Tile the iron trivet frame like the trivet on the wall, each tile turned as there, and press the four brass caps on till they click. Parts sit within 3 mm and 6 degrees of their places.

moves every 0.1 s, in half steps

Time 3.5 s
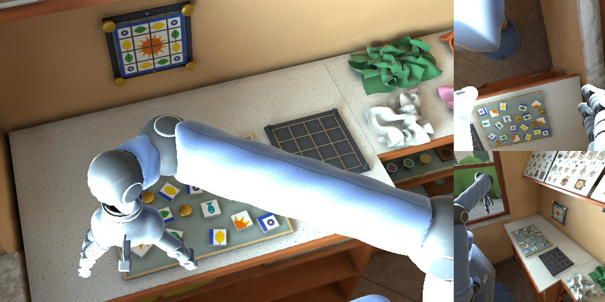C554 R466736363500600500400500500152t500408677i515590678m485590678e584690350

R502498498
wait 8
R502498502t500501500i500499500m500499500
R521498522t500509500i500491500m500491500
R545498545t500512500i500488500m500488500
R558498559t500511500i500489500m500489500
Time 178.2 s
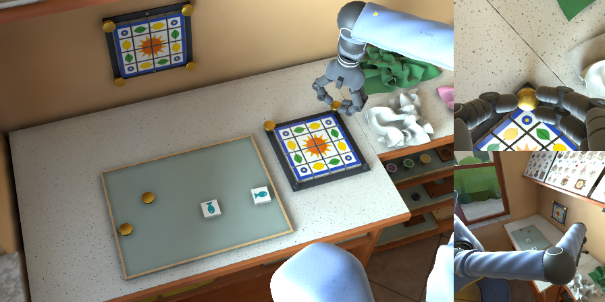C554 R588829530500600500587500450022t500473660i515517661m485518660e657710451

R500500500
R500502502
R500502500
R500500498502498500500
R499502496
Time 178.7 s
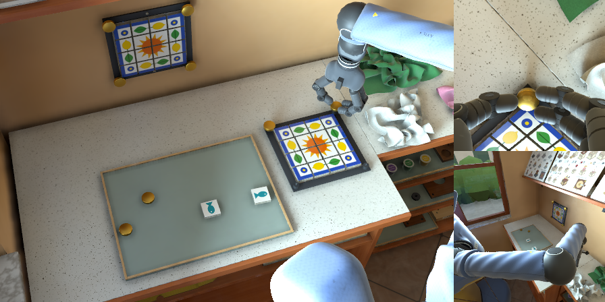C554 R588830531500600500587500451022t500473660i515517661m485518660e657711451

R497506497500500500500
R498508498
R498508498
R500510498
R500512498
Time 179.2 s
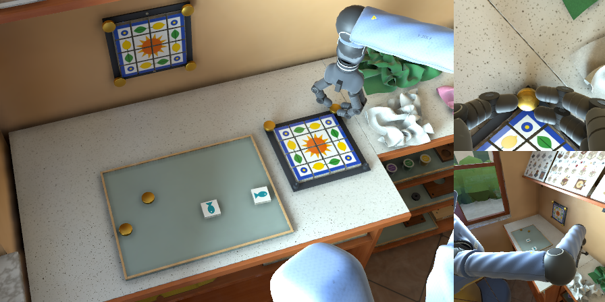C554 R588833531500600500587500451022t500473659i515517661m485518660e657712452

R500512498
hold
hold
R502504500
R502498498
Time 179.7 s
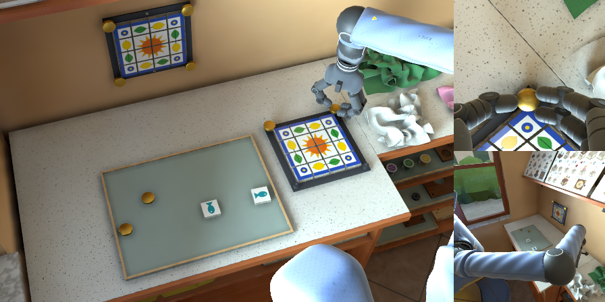C554 R588833531500600500587500451022t500473659i515518661m485518660e657713452

R502494498
R502490498
hold
hold
R500492500t500508496i500495497m500494497
Rt500503499i500498499m500498499
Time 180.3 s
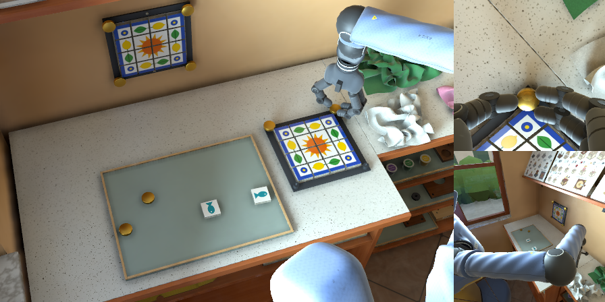C554 R588833531500600500587500451022t500473660i515517661m485518661e657712452

R500486498t500499500i500501500m500501500
R495476497t500498500i500503500m500503500
R479468486500502500500t500496499i500504500m500504500
R460464474t500492499i500512499m500510499
R434468459500502500500t500496499m500510499e473482506
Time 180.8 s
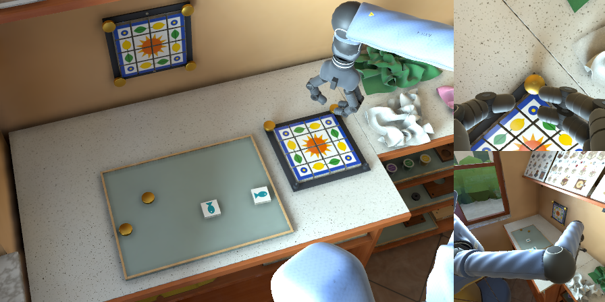C554 R582826527500600500587500450034t500468659i515524661m485524660e656710451

R413476449500504500500t500499500
R406486445t500502500
R406494443500504500500m500501500
R406494443e450494517
R404494443498504500500
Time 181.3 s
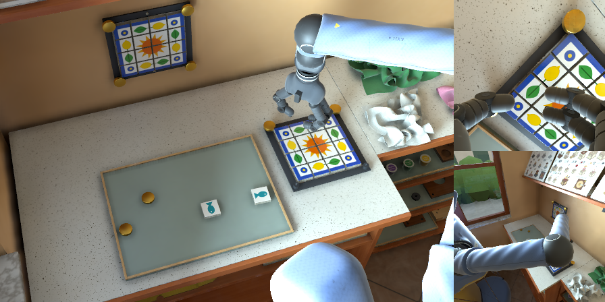C554 R556824512500600501585500447038t500469659i515530660m485530660e645706454

R404494443
R406496443500502500500
R406496445500504502500e442500517
R404494443498504502500e438498516
R406494443e434500515
